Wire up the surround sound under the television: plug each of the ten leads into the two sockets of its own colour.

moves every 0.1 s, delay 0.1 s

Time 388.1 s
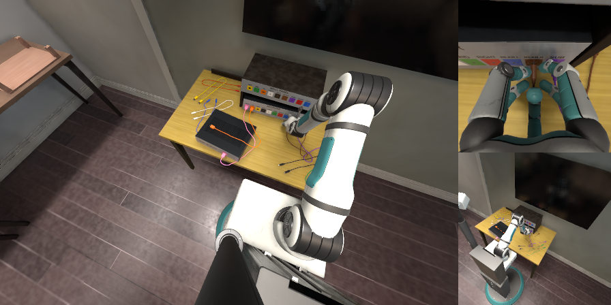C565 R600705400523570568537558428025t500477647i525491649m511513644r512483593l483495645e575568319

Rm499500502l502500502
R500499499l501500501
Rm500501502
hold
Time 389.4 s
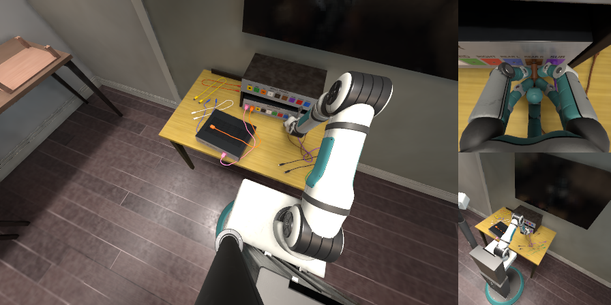C565 R600705400523570568537558428019t500478647i522493647m506506643r512483593l492496643e575568319

Rm489489489
Rl513508490
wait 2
R501499501m488490490
R501499503
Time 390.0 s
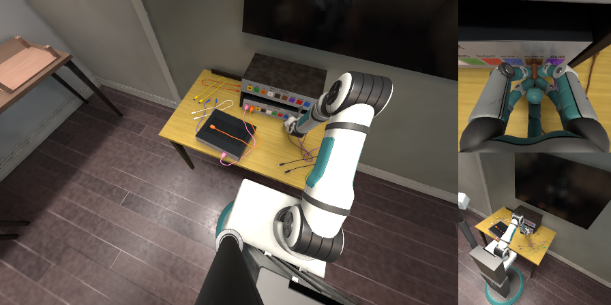C565 R600705400523570568537558428019t500478647i521493647m506505643r512483593l493496643e575568319

R502498505
R503497507
R504496510
R505496512
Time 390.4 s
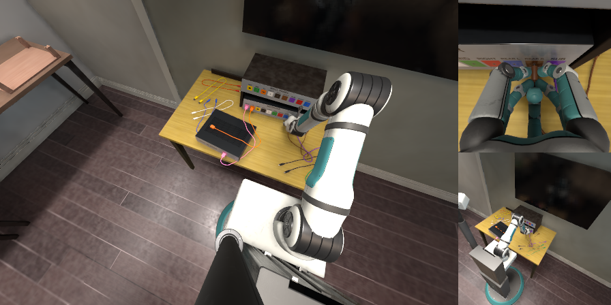C565 R601705402523570567537557427019t500478647i521493647m504508643r512483593l490499643e575568319

R505494512
R505493511l517502489
Rl517503490
R503497507
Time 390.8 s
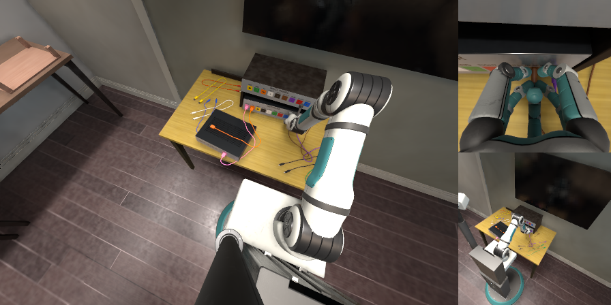C565 R601704404523571567537557427020t500478647i521493647m503510643r512483593l489501644e575568319

hold
hold
hold
R502498502
R500500498
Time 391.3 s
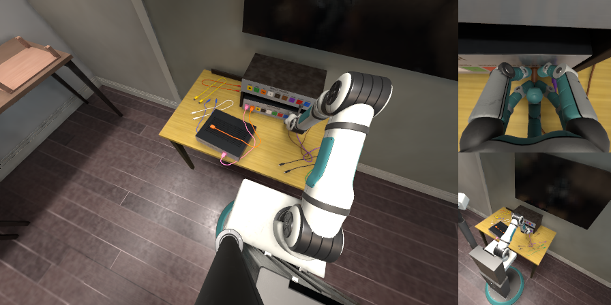C565 R601704404523570567537557427020t500478647i521493647m503510644r512483593l489501644e575568319

R499502496
R499502495
R500501496
R500500497
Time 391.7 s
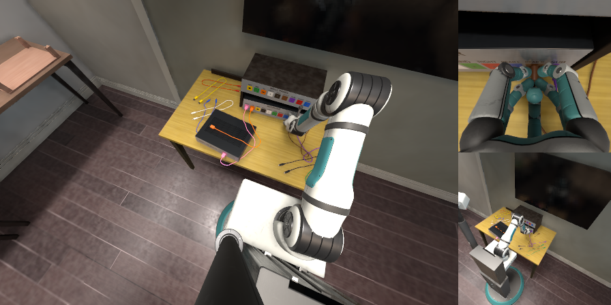C565 R601705402523570568537558428018t500478647i521493647m506505643r512483593l493496644e575568319

hold
Rm488491490
Rm501503499l497500499
Rm505507500l492498500
hold
Rm505507500l492498500
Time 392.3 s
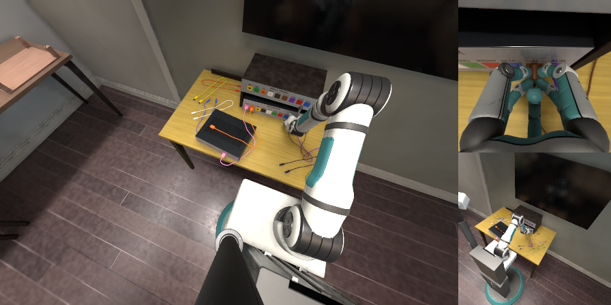C565 R600705402523570568537558428021t500478647i521493647m508508642r512483593l489495643e575568319

Rm503505503l494498502
Rm500503503l498500503
Rm498500502l501501502
Rm498500502l502502502
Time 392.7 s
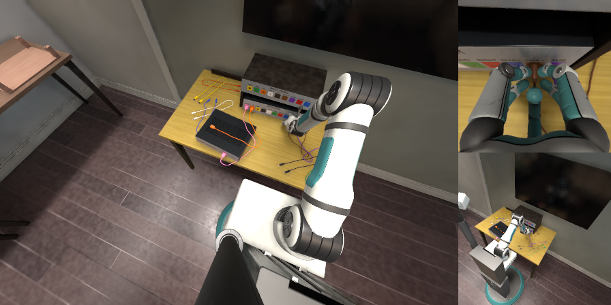C565 R600705402523570568537558428025t500478647i521493647m511513645r512483593l483493645e575568319

hold
hold
hold
R500487490500501500500
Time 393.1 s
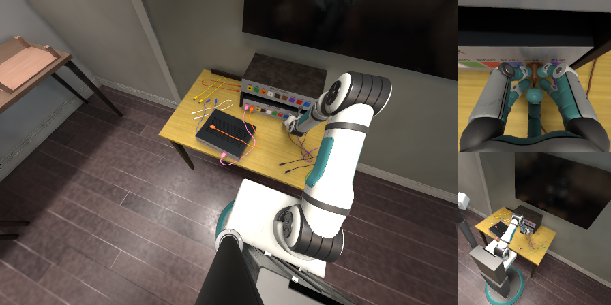C565 R600705402523570568537558428024t500477647i521493647m510513646r512483593l484495647e575568319

R501475480500502500500
R511475470501504501500
R522483462500507501500
R530490460499509501500
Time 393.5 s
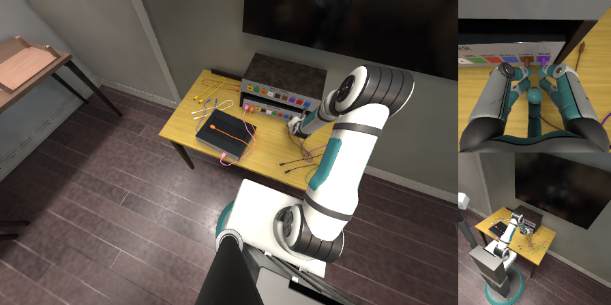C565 R605696390527570566532558426024t500477647i521493647m510513646r512483593l485495647e576558311

R534494461499510500500
R537497462500510500500
R537498463500510500500
R537498463499510500500
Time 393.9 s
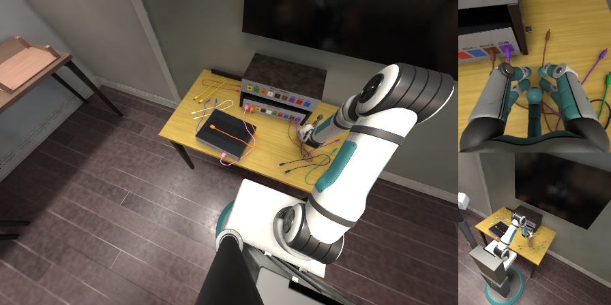C565 R621695373536570561521558421024t500477647i521493647m510513646r512483593l485495647e583554305

R537499463499510500500
R538500463500510500500
R538502463500510499500
R537503463499510499500
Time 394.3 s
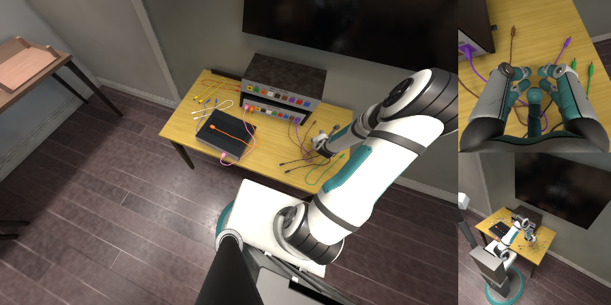C565 R637695357545571555509558419024t500477647i521493647m510513646r512483593l485495647e592554299

R536504464500510499500
R535509465501510499500
R532515469501510499500
R521521479500507499500
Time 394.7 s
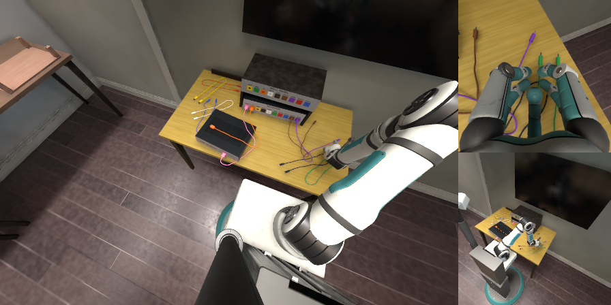C565 R653700342553570548497558419024t500477647i521493647m510513646r512483593l485495647e602557294

R510523489500504499500
R502515495
R500504498
hold
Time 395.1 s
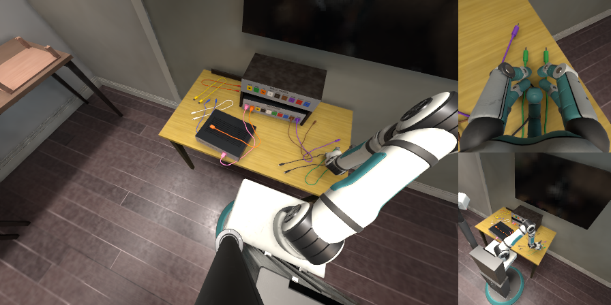C565 R655706339555569547495558419024t500477647i521493647m510513646r512483593l485495647e606563296

hold
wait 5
R499500500
hold
hold
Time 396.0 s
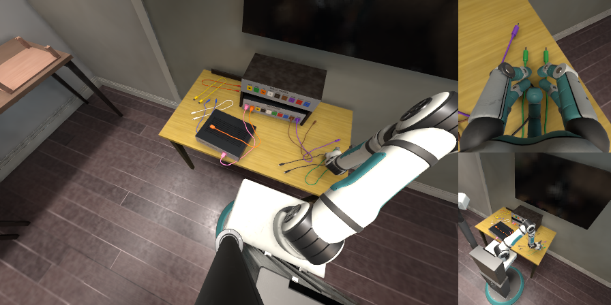C565 R655706340555569546495558419024t500477647i521493647m510513646r512483593l485495647e606563296

hold
R516504503500501500500
R532510508
R539513510500502500500
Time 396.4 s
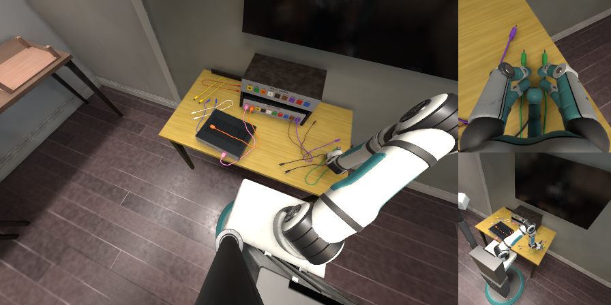C565 R662709342556569546494558419024t500477647i521493647m510513646r512483593l485495647e609566296

R535512509
R521509505500501500500
R507507501
R500505500
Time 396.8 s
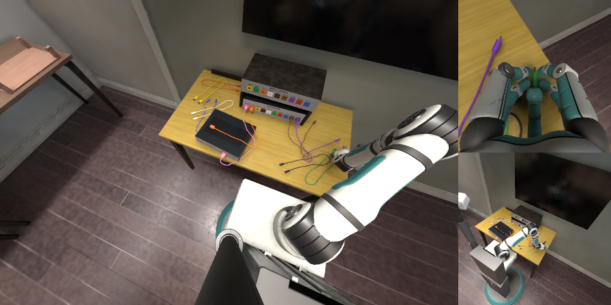C565 R672714344556570545493558419024t500477647i521493647m510513646r512483593l485495647e613573296

R499503499
R499501499
Rm499500501
Rm499501502l498502501
Rm499502502l497503501
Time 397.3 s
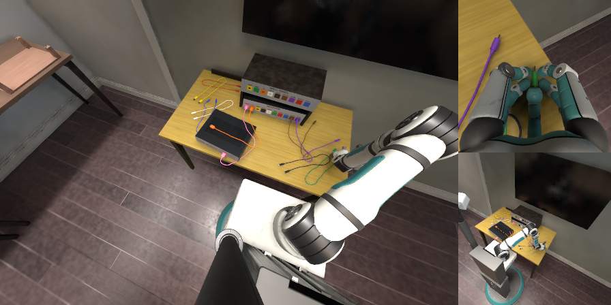C565 R672714344556569545493558419023t500477647i521493647m509512647r512483593l485494647e614574297

Rm499504502
Rm499506501l496504501
Rm499507501l496504501
hold
Rm495492498l508502499
Rm490486490l516504491
Rl515504491
Rm492492492l510506492
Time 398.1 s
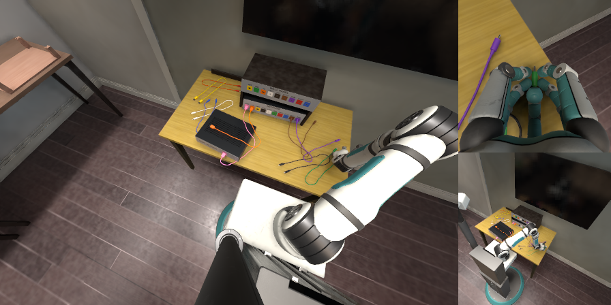C565 R672715344556570545493558419020t500477647i521493647m508508645r512483593l490495646e614574297

Rm492495495l507508494
Rm492496496
Rm492496495
hold
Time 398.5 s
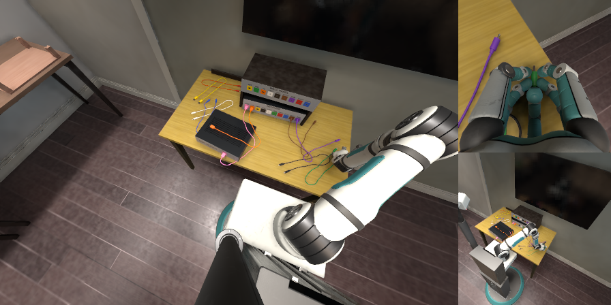C565 R672715344556570545493558419020t500478647i521493647m508508645r512483593l489496645e614574297

hold
hold
R500500500
R500501499
